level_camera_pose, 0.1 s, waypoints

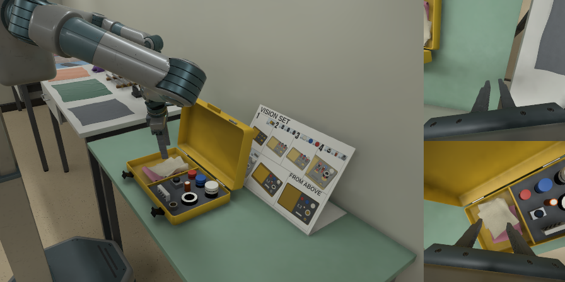R -175 635 1128, 9 98 17, 1 17 -98, 70. L -261 576 1521, 0 100 0, -81 0 59, 24. Base. Camera 743, 0 47 88, 100 -1 0
R456659532509598517501517402070 L435644630500600500419500559024 B500500500

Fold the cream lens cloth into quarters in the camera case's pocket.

R455659534508599511473513404074
